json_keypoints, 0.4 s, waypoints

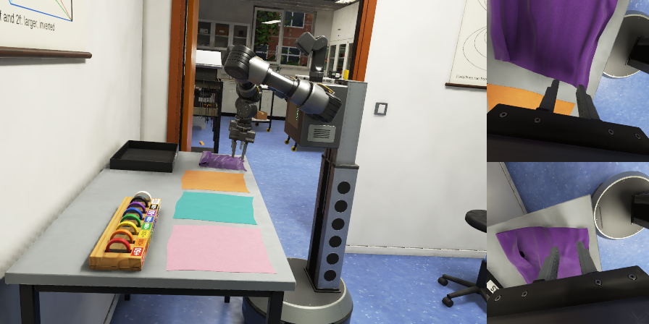R 372 -124 62, 10 0 -99, -99 5 -10, 32. L 382 84 62, 11 0 -99, -99 5 -11, 32. Base. Camera 546 1766 464, -11 -96 -25, -99 9 9
{"right": {"points": [359.0, -123.6, 181.4, 397.1, -125.0, 64.7, 345.9, -122.4, 59.3]}, "left": {"points": [368.9, 84.9, 181.4, 356.2, 85.8, 59.3, 408.1, 83.0, 65.0]}, "base": [0.0, 0.0, 0.000]}

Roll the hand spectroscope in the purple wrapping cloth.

{"right": {"points": [346.9, -123.3, 177.5, 373.1, -124.6, 57.6, 321.6, -122.0, 57.4]}, "left": {"points": [357.7, 86.8, 177.7, 332.2, 87.7, 57.5, 384.4, 84.9, 57.8]}, "base": [0.2, 0.0, 0.000]}
